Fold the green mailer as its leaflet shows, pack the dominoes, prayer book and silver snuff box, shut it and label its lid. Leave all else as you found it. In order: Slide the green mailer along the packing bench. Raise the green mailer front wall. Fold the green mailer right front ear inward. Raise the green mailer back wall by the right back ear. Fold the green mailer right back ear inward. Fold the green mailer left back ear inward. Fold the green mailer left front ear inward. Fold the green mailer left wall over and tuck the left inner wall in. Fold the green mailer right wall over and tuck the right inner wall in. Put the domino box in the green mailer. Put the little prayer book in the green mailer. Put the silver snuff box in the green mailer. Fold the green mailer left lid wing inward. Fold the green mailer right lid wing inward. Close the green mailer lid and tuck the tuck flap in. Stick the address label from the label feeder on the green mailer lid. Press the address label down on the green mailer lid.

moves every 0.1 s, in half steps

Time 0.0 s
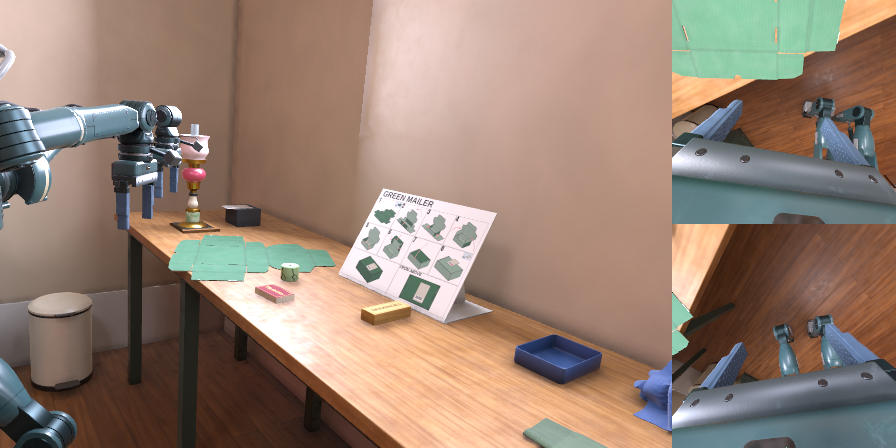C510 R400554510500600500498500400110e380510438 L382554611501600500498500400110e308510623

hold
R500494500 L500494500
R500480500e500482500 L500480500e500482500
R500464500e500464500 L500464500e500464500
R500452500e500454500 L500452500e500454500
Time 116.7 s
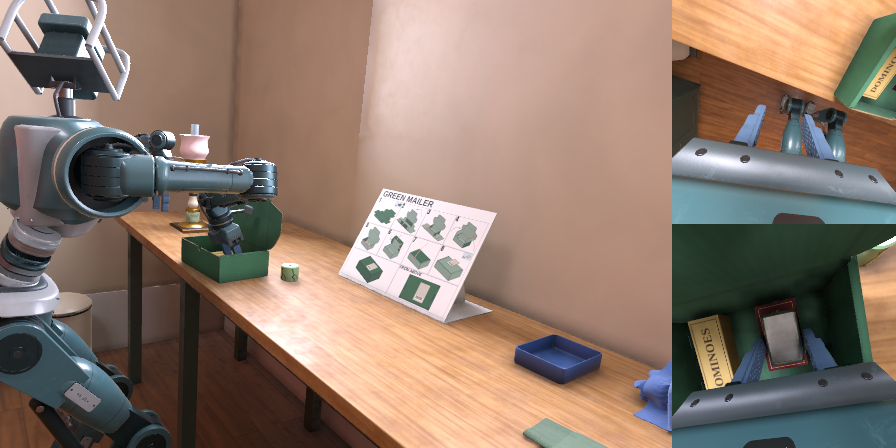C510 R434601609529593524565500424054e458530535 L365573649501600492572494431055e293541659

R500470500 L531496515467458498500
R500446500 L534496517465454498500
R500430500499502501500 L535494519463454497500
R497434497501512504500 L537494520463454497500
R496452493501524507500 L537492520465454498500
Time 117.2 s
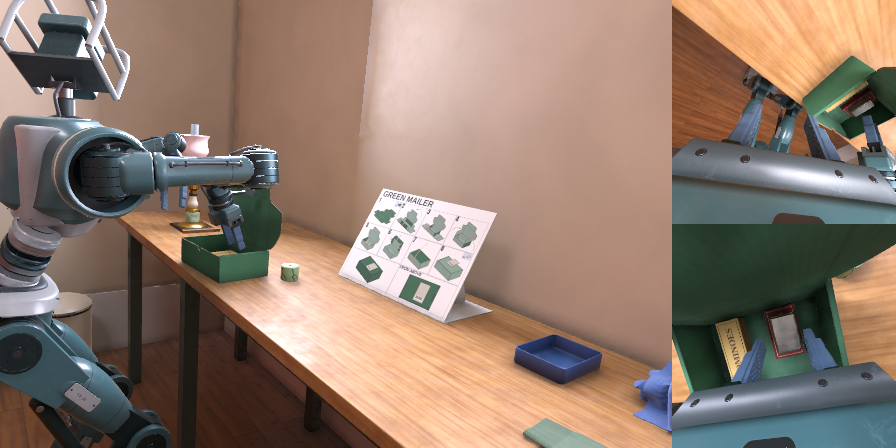C510 R434588609528593524563501422054e459523534 L373571653511593465591476467060e297543660

R489472486500538511500 L537492520465452498500
R480482483500548514500 L538492522465452498500
R478492480500554514500 L538492522463454497500
R479496481500554514500 L539492523463454497500
R479498481501554516500 L539492523465454498500
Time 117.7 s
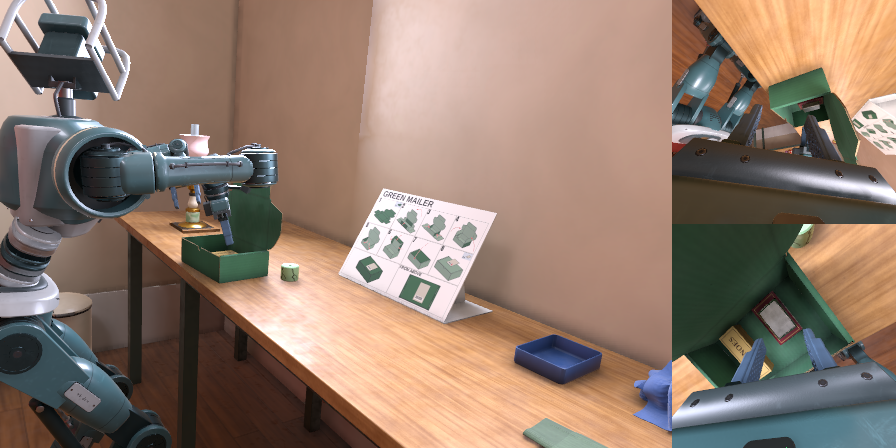C510 R429583604524596512519507402054e458523536 L384569660536575444593472522060e299546659

R479498481503554514500 L538492525465454498500
R480498480501554513500 L539490526465454498500
R479498481500554514500 L541490527462454498500
R480496483501554516500 L543490530463454497500
R479496484501554516500 L548492535465454498500
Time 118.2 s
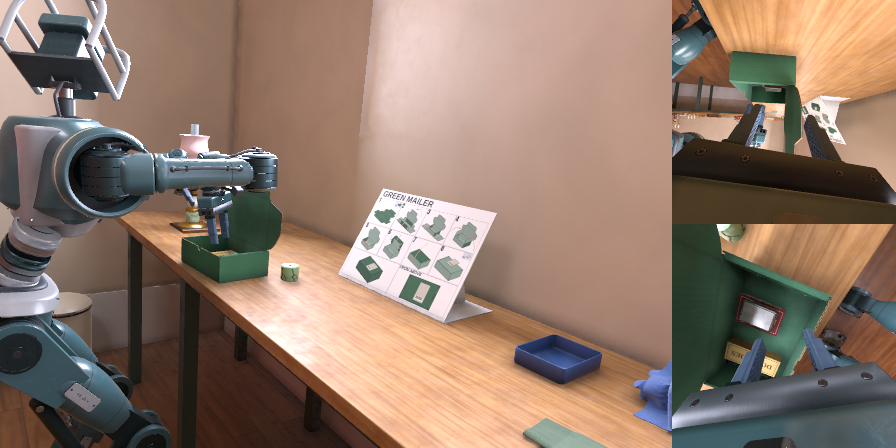C510 R424582599514599503469508405054e458525536 L395567667562554442574486566060e299550658

R478496483501554516500 L552494533465454498500
R476500481501554516500 L559498532465456498500e510510499
R478502483501554516500e506508489 L565502529479472498500
R480508486500552514500e504504490 L570506524
R487518490501536510500e506510492 L576510504
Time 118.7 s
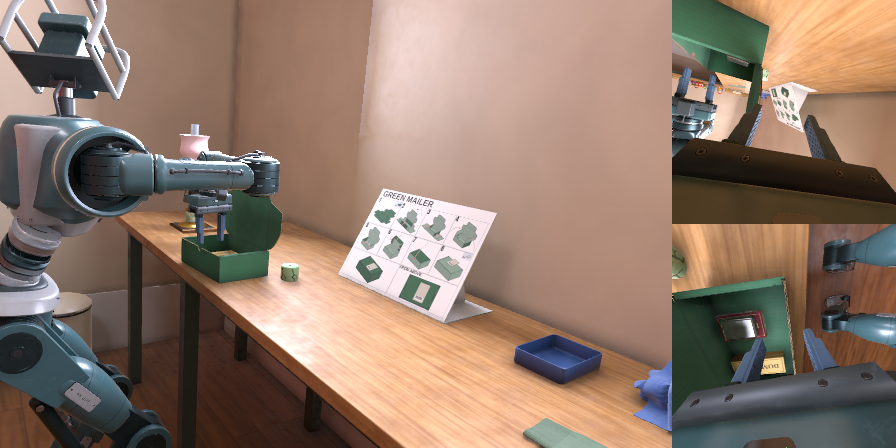C510 R418583595502600500428501431054e459527533 L411567674576542450555500583060e307553659

R492528494500520506500e501522496 L578512485
R496540496500508503500e501528496 L564510474
R499550499e500526497 L544506474
R500546500 L521504482
R499532501
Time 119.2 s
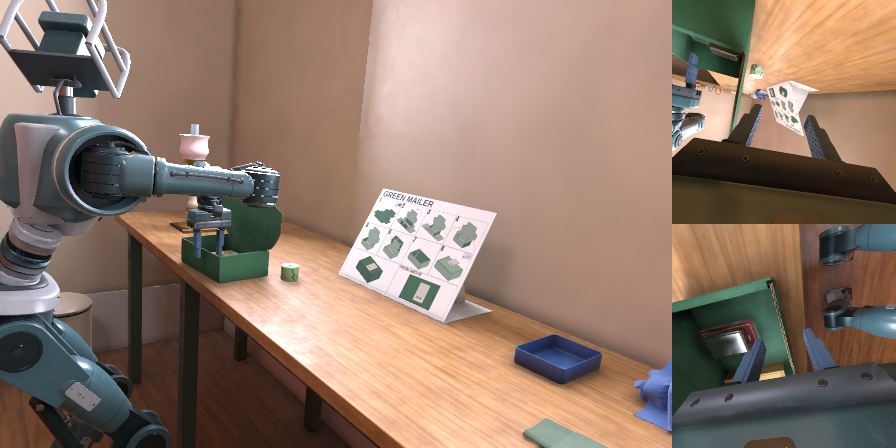C510 R417593594500600500424500435054e459533533 L424569669576542450555500583060e319554658

R499518501
R500506500
hold
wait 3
L499500501
hold
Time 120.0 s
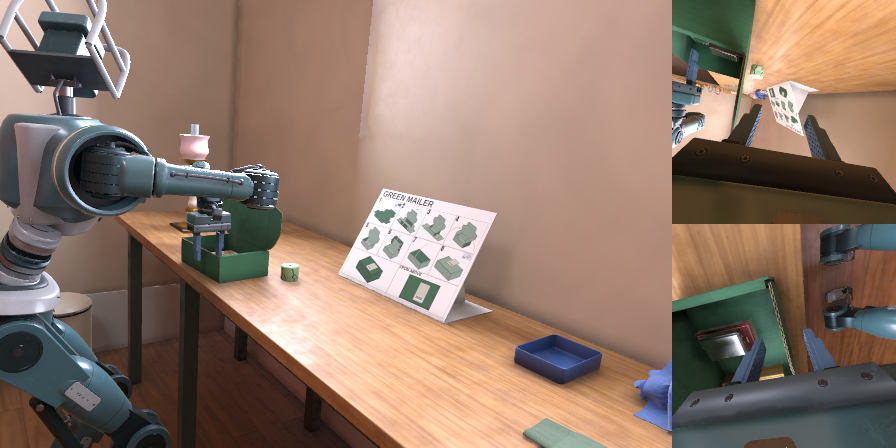C510 R417595594500600500424500435054e459534533 L424569669576542450555500583060e318554658

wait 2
R500500500500500500460
R500500500500500500460
R500500500500500500460
R500500500500500500460
R500500500500500500465
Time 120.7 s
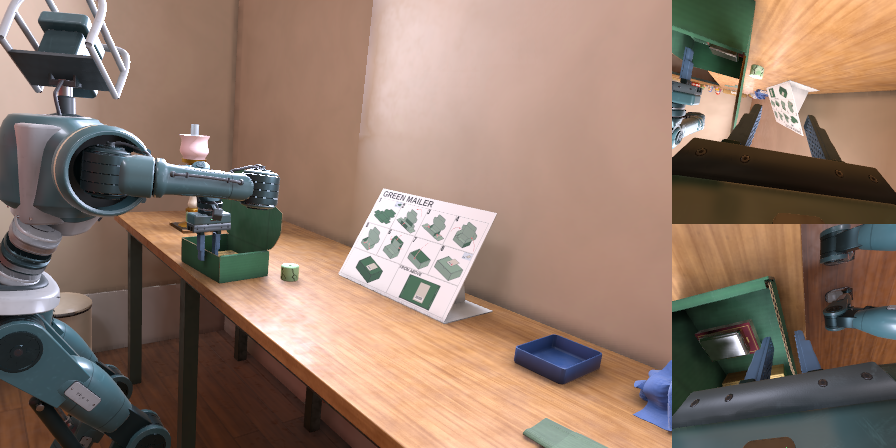C510 R417595594500600500424500435026e459534533 L424569669576542450555500583060e318554658

hold
hold
hold
hold
hold
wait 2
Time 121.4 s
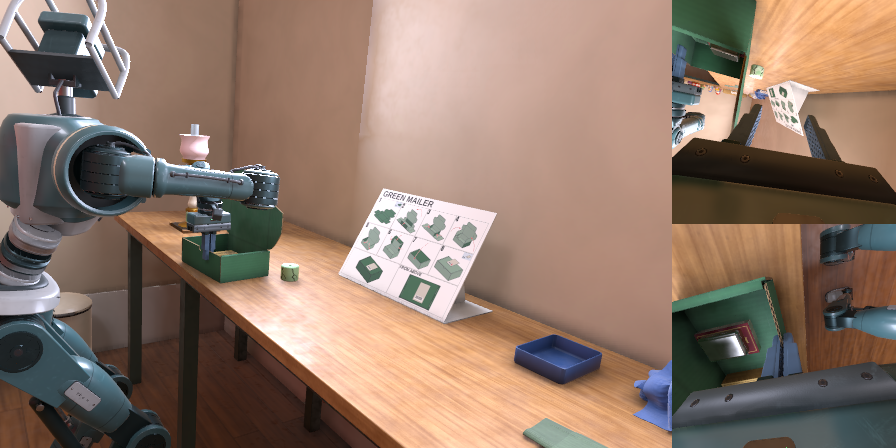C510 R417595594500600500424500435003e459534533 L424569669576542450555500583060e318554658

L496502499
L489502494
L479500490
L471500484
L466500474500506500500
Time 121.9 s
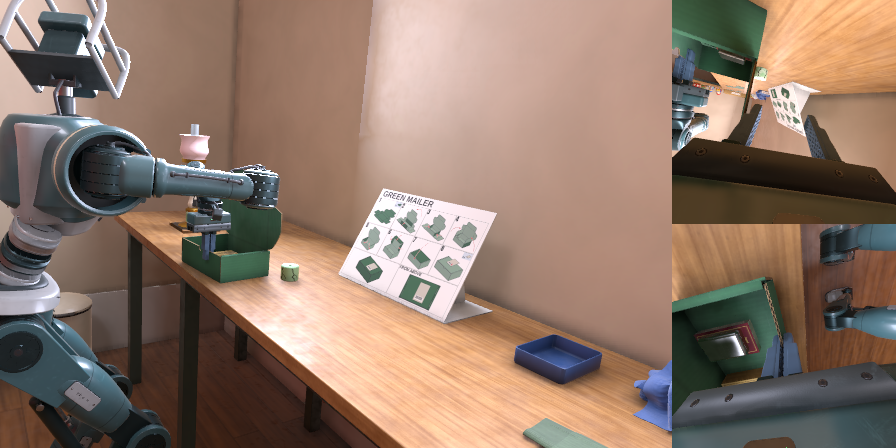C510 R417595594500600500424500435003e459534533 L419569667576542450555500583060e313555658

L469500460500516500500
L480500445500526500500
L494500431500530500500
L509498424497528500500
L524498427497524500500
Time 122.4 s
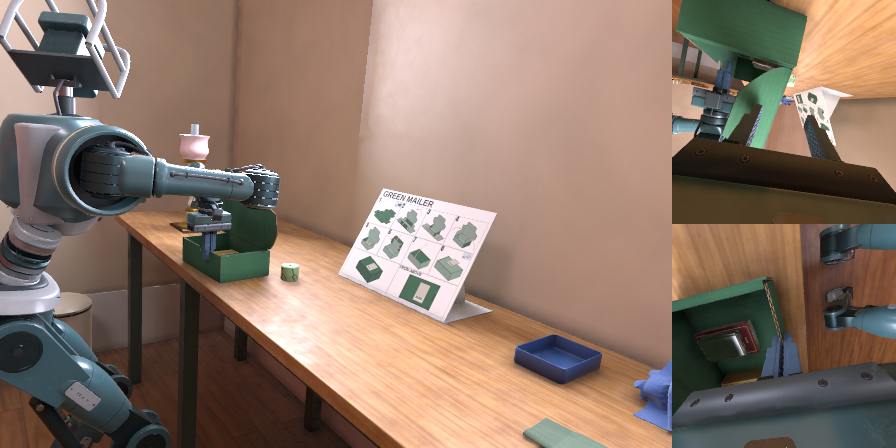C510 R417595594500600501424500435003e459534532 L416569652563542435572500569060e313556658

L530498440500516500500
L530498457500508500500
L523500475
L513500490
hold
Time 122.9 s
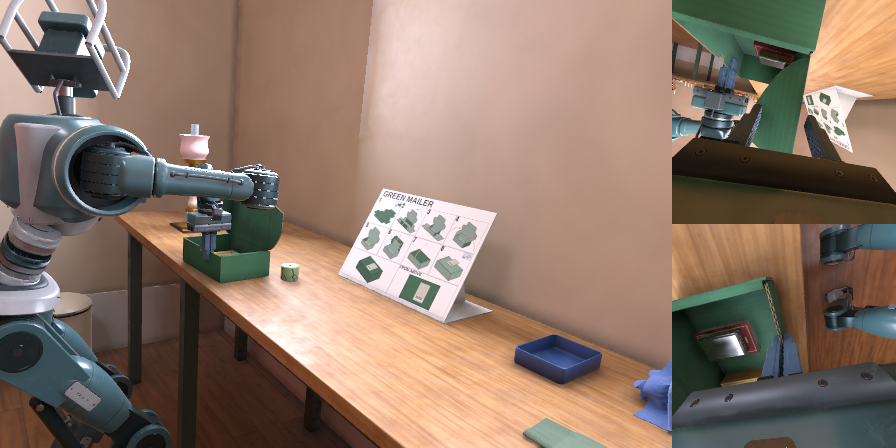C510 R417595594500600500424500435003e459534533 L422569644559542431576500565060e319558657

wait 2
L503500500500498500460
L506500500500500500460
L507500499500500500460
L507500499500500500460
L507502499500500500465
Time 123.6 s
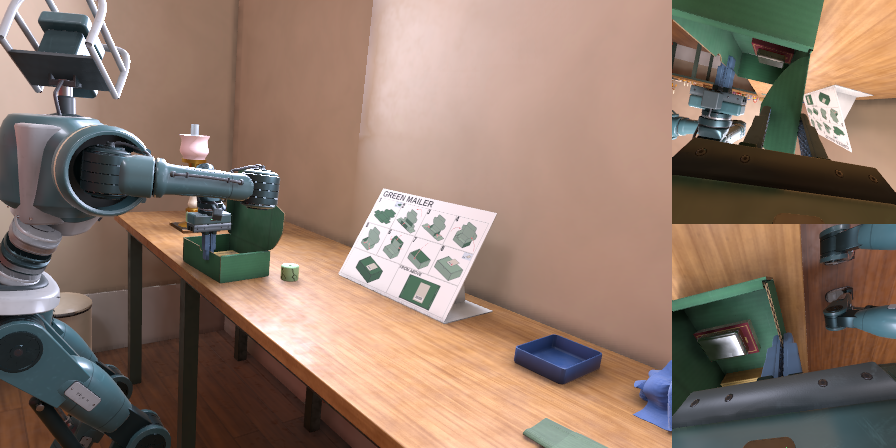C510 R417595594500600500424500435003e459534533 L423569644559542431576500565033e320558657

L507502499
hold
hold
L500500497
hold
hold
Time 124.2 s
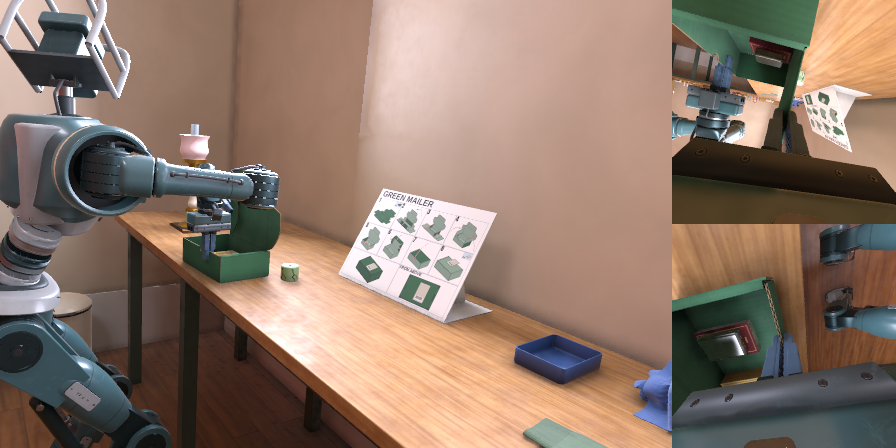C510 R417595594500600500424500435003e459534533 L424569644559542431576500565007e321557657

R500500500500500500540 L500500497500500500540
R500500500500500500540 L500500497500500500540
R500500500500498500540 L500500497499500501540
R500500500500498500540 L500502500499500501540
R500500500500500500537 L501502499500500500536
